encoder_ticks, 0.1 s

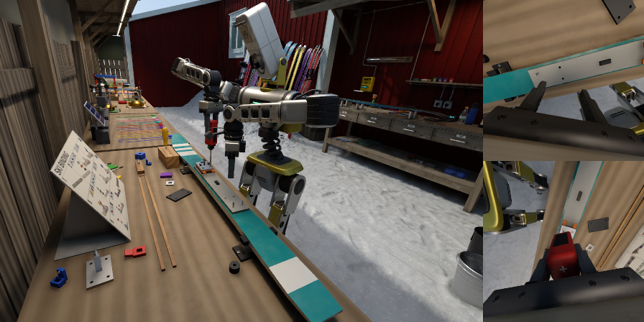R joints 121 42 -100 134 -65 83 -17, 275 -120 274, 0 0 -100, 96 28 0, 42. L joints 100 38 -103 122 -87 80 -140, 350 114 177, 1 0 -100, -68 -74 0, 65. Torso joints 460. Base. Camera 862 703 515, -64 -68 -36, -74 67 6
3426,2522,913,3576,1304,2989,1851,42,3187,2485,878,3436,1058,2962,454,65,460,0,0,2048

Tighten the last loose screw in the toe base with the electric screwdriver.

3415,2529,901,3586,1284,2973,1864,32,3188,2484,878,3433,1060,2963,452,65,459,0,0,2048
